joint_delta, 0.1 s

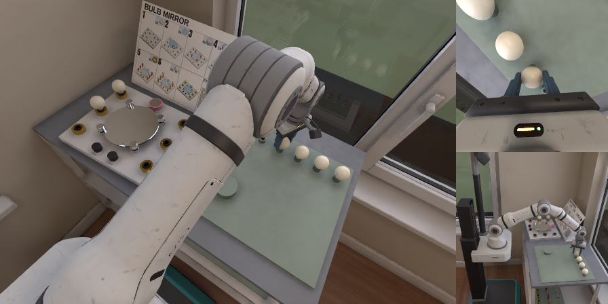R joints 3 58 71 0 51 -69, 730 -37 55, 0 0 -100, -91 41 0, 44. Torso joints 480. Base. Camera 205 -106 671, 50 26 -82, 56 -82 8

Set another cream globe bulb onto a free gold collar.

R499484505500511471490
